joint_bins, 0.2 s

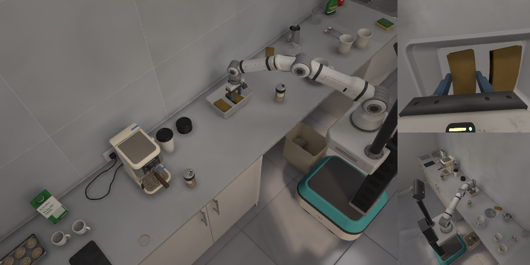R joints -26 65 48 1 67 -154, 721 318 35, -1 1 -100, 1 100 1, 58. Torso joints 543. Base. Camera -269 1291 1534, 50 -34 -80, -66 -74 -11

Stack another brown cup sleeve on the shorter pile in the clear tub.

128 129 127 128 128 128 112 128 128 128 128
